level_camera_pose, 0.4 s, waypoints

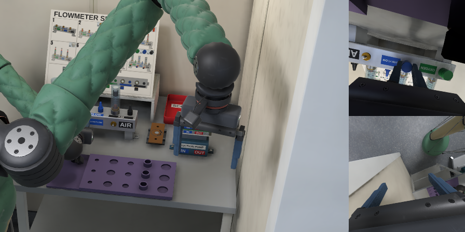R 113 707 955, 0 100 0, -96 0 28, 110. L -254 1197 1762, 7 21 97, -100 0 8, 27. Base. Camera 1272, 4 54 84, 100 -7 0
R528677489500600500404500528110 L437799691507521597400500508027 B500500500

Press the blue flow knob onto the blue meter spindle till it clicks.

L437799693507521598400500508000
